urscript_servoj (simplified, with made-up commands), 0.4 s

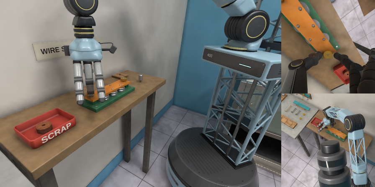R joints 12 44 23 92 -19 47 -73, 788 49 77, 0 3 -100, 0 100 3, 36, tips 0 -31 176, 30 124 157, 0 28 178, -30 123 159. Torso joints 483. Camera 785 585 307, -31 -85 -43, -95 32 4
servoj([0.2167, 0.7763, 0.3975, 1.6013, -0.3313, 0.8290, -1.2698])
rq_move(195)
set_thumb([0.000, -0.031, 0.176])
set_index([0.030, 0.124, 0.157])
set_middle([0.000, 0.028, 0.178])
set_ring([-0.030, 0.123, 0.159])
set_torso([0.483])

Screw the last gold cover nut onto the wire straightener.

servoj([0.3276, 0.8367, 0.5833, 1.5795, -0.5135, 0.9089, -1.9475])
set_index([0.030, 0.125, 0.157])
set_ring([-0.030, 0.125, 0.157])
